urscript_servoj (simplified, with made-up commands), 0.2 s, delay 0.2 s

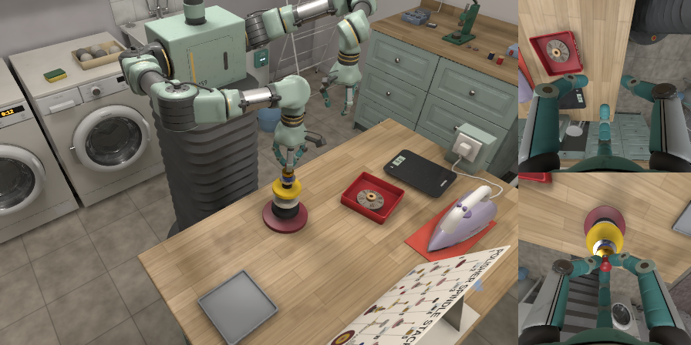R joints 100 12 -96 90 -113 105 -36, 494 5 232, 0 0 -100, -17 -99 0, 11, tips 0 -12 145, 13 7 145, -12 7 145. L joints 124 51 -114 114 -102 103 -120, 433 266 299, 0 0 -100, -83 -56 1, 56, tips 0 35 147, 31 -18 146, -31 -18 147. Torso joints 476. Base. Camera 1085 -547 941, -59 44 -68, 60 80 0
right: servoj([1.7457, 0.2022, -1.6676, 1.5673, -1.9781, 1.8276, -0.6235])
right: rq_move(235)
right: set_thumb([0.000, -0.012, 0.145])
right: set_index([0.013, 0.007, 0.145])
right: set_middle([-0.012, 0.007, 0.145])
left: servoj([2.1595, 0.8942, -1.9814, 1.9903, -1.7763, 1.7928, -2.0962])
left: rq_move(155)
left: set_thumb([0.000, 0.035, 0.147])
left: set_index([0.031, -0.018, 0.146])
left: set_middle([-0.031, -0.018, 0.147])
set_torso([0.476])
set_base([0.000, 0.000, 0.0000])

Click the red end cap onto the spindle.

right: servoj([1.7259, 0.2038, -1.6753, 1.5722, -1.9901, 1.8111, -0.6119])
right: rq_move(218)
right: set_thumb([0.000, 0.012, 0.129])
right: set_index([-0.019, -0.011, 0.119])
right: set_middle([0.019, -0.010, 0.120])
left: servoj([2.1589, 0.8929, -1.9814, 1.9888, -1.7762, 1.7926, -2.0965])
left: set_index([0.032, -0.018, 0.146])
set_base([0.000, 0.000, -0.0001])
